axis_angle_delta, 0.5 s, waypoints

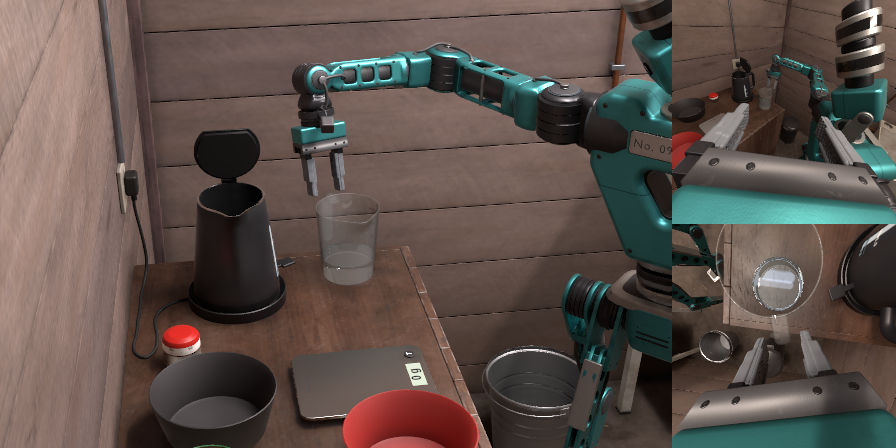R 263 -606 145, 12 23 -97, 89 -46 0, 46. L 303 109 525, -16 -95 -29, -99 17 -2, 94. Camera 1648 487 975, -70 -54 -46, -61 80 -1

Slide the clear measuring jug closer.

right position: 0.5 0.9 -3.8; rotation: 0.57 -0.82 -0.05 0.1
